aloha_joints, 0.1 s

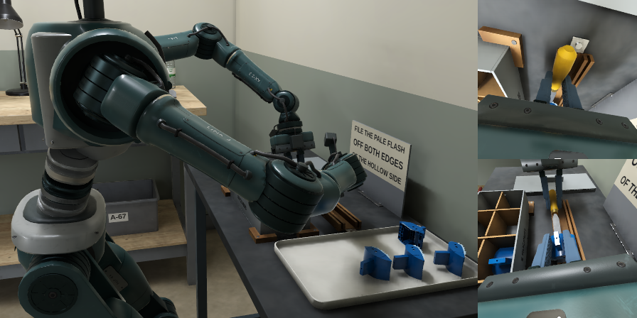R joints 59 38 -77 86 -59 38 -81, 510 -17 63, 13 88 -46, 98 -2 22, 21. L joints 101 30 -130 85 -56 41 123, 519 118 33, 5 -37 -93, 100 -2 6, 18. Torso joints 387. Base. Camera 42 -955 451, 27 92 -30, 96 -28 1
[1.763, 0.528, -2.260, 1.490, -0.981, 0.714, 2.143, 0.17, 1.021, 0.662, -1.345, 1.506, -1.027, 0.658, -1.406, 0.19, 0.387, 0.000, 0.000, 0.000]

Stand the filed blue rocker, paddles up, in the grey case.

[1.755, 0.521, -2.263, 1.482, -0.983, 0.711, 2.143, 0.00, 1.337, 0.628, -1.659, 1.611, -1.393, 0.634, -0.845, 0.19, 0.386, 0.000, 0.000, 0.000]
